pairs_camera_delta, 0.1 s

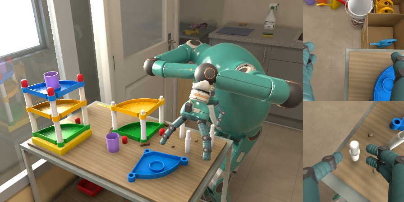R 260 98 1228, 6 96 -27, -100 5 -7, 39, tips 0 -27 145, 12 29 147, -12 29 146. L 101 142 870, -29 95 -6, -84 -23 50, 126, tips 0 75 145, 12 -74 147, -12 -74 147. Base. Camera 759, -2 -89 -45

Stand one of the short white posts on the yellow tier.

R: position x=+1 y=+31 z=+4 grip=-6 thumb thumb_x=+0 thumb_y=+4 thumb_z=+0 index index_x=+0 index_y=-5 index_z=+0 middle middle_x=+0 middle_y=-4 middle_z=+0 | L: position x=+0 y=+0 z=+0 | base forward=+0 left=+0 turn_left=+0.0
